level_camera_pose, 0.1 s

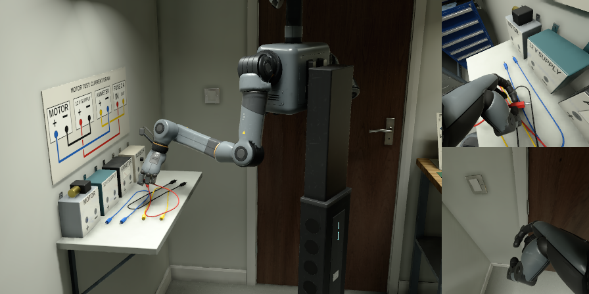R 129 499 2262, -64 76 9, 30 14 95, 11, tips 18 27 108, 26 65 109, 6 44 75, -13 40 67. L -299 605 1687, -25 88 41, 20 -36 91, 0, tips 17 -36 107, 25 -59 109, 6 -45 64, -14 -43 57. Base. Camera 1611, 0 27 96, 100 1 0
R532625815436576509530514595011t500500500i500500500m500500500r500500500 L425651672475588541520464591000t500500500i500500500m500500500r500500500 B500500500

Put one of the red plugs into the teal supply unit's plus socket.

R532625816436576509530514595011r500500501 L423652663473588540505460591000t502494498i500506497
